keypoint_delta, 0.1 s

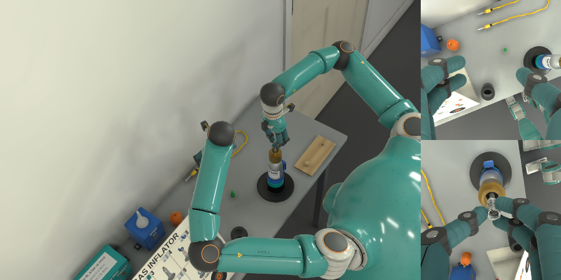R 68 1355 997, 3 100 1, 63 -1 -77, 5, tips 0 -12 146, 12 12 146, -12 9 147. L -123 1244 870, -17 92 35, 89 0 45, 56, tips 0 37 146, 12 -36 146, -12 -36 147. Base. Camera 1637, -9 80 60, 99 11 0

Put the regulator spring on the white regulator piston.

R500505500503500496496500504t500505498i500495499m500497498 L500500500504500502496500498t500500500i500499500m500499500
